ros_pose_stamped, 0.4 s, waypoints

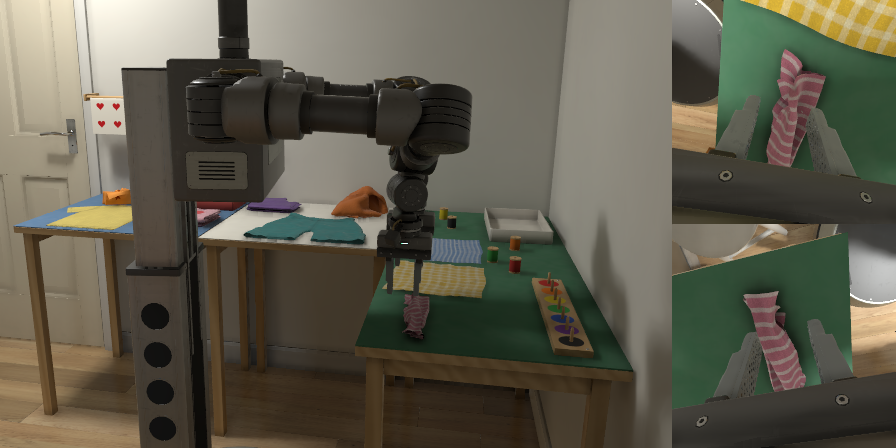R 412 -91 868, 0 0 -100, -99 14 0, 44. L 440 99 868, 0 0 -100, 99 -15 0, 44. Base. Camera 315 -1356 1332, -3 97 -25, 100 4 1
right_pose: {position: {x: 0.4125, y: -0.0913, z: 0.8679}, orientation: {x: 0.655, y: -0.756, z: 0.000, w: 0.001}}
right_gripper: {position: 0.0436}
left_pose: {position: {x: 0.4395, y: 0.0992, z: 0.8678}, orientation: {x: -0.757, y: -0.653, z: 0.000, w: 0.002}}
left_gripper: {position: 0.0440}
base: {forward: 0.0000, left: 0.0000, turn_left: 0.000}

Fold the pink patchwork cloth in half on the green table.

right_pose: {position: {x: 0.4176, y: -0.1052, z: 0.8165}, orientation: {x: 0.655, y: -0.756, z: 0.000, w: 0.001}}
right_gripper: {position: 0.0366}
left_pose: {position: {x: 0.4437, y: 0.1217, z: 0.8101}, orientation: {x: -0.757, y: -0.653, z: 0.000, w: -0.001}}
left_gripper: {position: 0.0370}
base: {forward: 0.0001, left: 0.0000, turn_left: 0.000}
